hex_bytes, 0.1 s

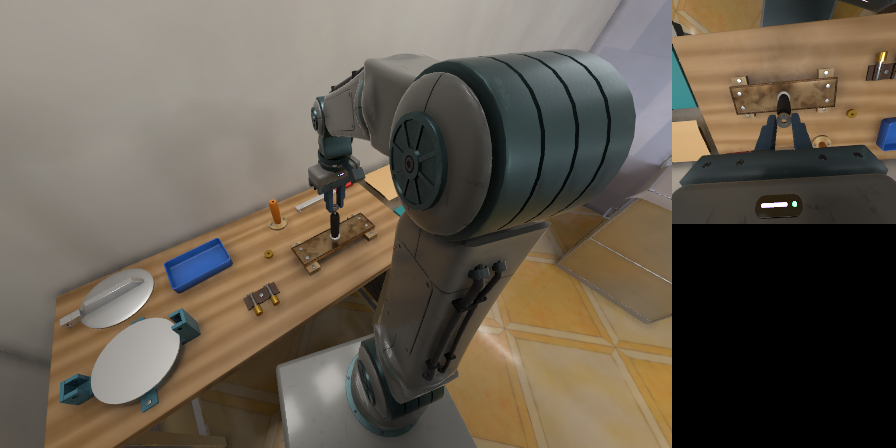R -3 422 452, 0 100 0, -82 0 -57, 21. Camera 580, 0 74 67, 100 0 0

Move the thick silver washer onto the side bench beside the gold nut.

7EA8837B5800800800FFD
